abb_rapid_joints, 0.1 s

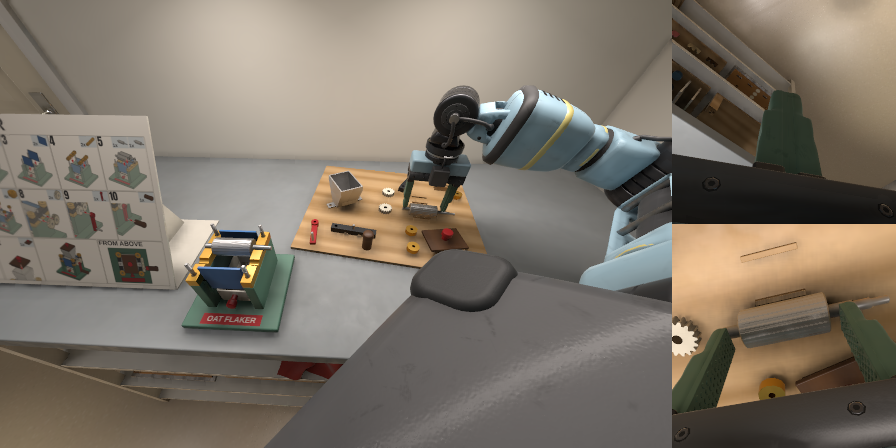R joints 137 95 -98 117 -87 99 76, 365 -498 46, 0 0 -100, -80 -60 0, 78. L joints 166 69 -98 113 120 -115 34, 374 362 248, 0 0 -100, 26 97 0, 0. Torso joints 361. Base. Head -42 44. Camera 191 -55 386, 54 -48 -69, -67 -75 0
T_ROB_R: MoveAbsJ [137.2,95.1,-98.2,117.1,-87.2,98.5,75.5], vmax, fine, tool0;
T_ROB_R: g_MoveTo 77.6;
T_ROB_L: MoveAbsJ [165.8,69.2,-97.9,112.9,120.2,-114.8,34.4], vmax, fine, tool0;
T_ROB_L: g_MoveTo 0.0;
Set_torso [360.8];
Set_base [0.0,0.0,0.0];
Set_head [-41.8,44.0];

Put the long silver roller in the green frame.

T_ROB_R: MoveAbsJ [136.8,95.3,-98.4,117.3,-87.5,97.9,75.5], vmax, fine, tool0;
T_ROB_L: g_MoveTo 0.2;
Set_base [0.1,0.3,0.0];
